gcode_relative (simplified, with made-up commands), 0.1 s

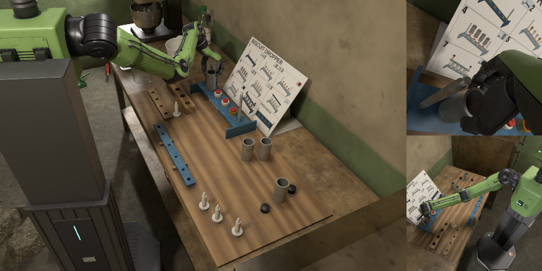R 496 -544 155, -13 11 -98, 1 -99 -11, 39, tips 15 21 124, 24 75 125, 6 76 125, -10 41 63. Base. Camera -852 -383 969, 74 -7 -66, -9 -100 0

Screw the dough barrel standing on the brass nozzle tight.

G91 G1 X-0.6 Y0.1 Z0.1 A0.2 B-2.6 C-11.7 S24.4
M100 (thumb) -0.7 -3.1 0.8
M100 (index) 0.0 1.8 0.3
M100 (middle) 0.2 1.2 0.7
